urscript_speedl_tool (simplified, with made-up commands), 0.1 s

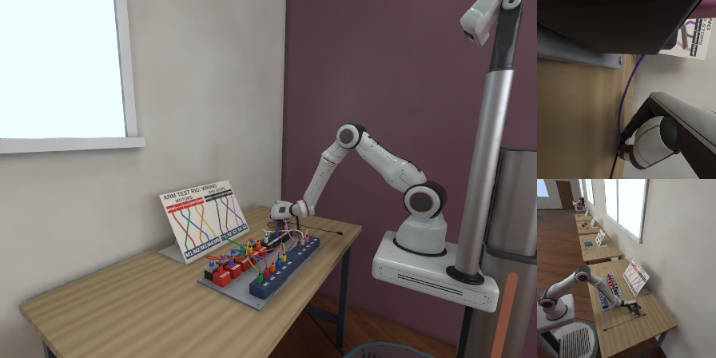R 79 519 1424, 9 56 82, -98 -11 18, 0, tips 16 48 177, 23 76 179, 8 62 103, -14 57 91, -30 56 83. Base. Camera 533, 0 19 98, 100 -2 0

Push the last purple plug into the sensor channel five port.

speedl(in_tool([0.000, 0.000, 0.000, 0.00, 0.00, 0.00]), a=5)
rq_move(255)
set_thumb([0.000, 0.000, 0.000])
set_index([0.000, 0.000, 0.000])
set_middle([-0.004, 0.004, -0.017])
set_ring([0.000, 0.000, -0.021])
set_little([0.000, 0.008, -0.014])
set_base([0.000, 0.000, 0.00])
